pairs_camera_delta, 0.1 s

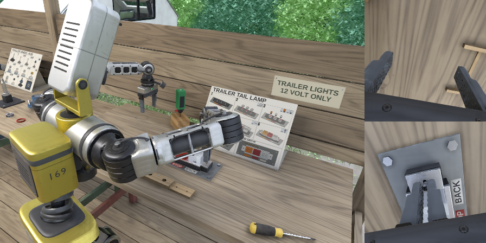R 107 158 1123, -3 90 44, -52 36 -77, 8. L -177 -74 1377, -3 90 43, -52 36 -78, 88. Base. Camera 1514, 3 -90 -44

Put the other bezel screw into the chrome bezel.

R: position x=-1 y=+3 z=+2 rotation rx=+0.1 ry=+0.0 rz=-0.1 grip=-8 | L: position x=+0 y=+0 z=+0 | base forward=+0 left=+0 turn_left=+0.0
